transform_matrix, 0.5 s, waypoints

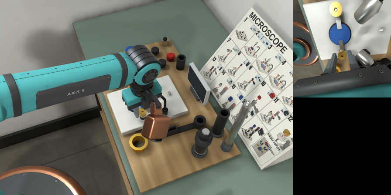R 540 214 73, 0 0 -100, 94 33 0, 31. Camera 488 -284 864, 8 57 -82, 99 -14 -1
matrix: -0.328 0.945 -0.004 0.540 0.945 0.328 0.002 0.214 0.003 -0.003 -1.000 0.073; gripper: 0.031

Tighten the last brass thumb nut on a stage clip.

matrix: -0.999 0.050 -0.004 0.540 0.050 0.999 -0.003 0.214 0.004 -0.003 -1.000 0.073
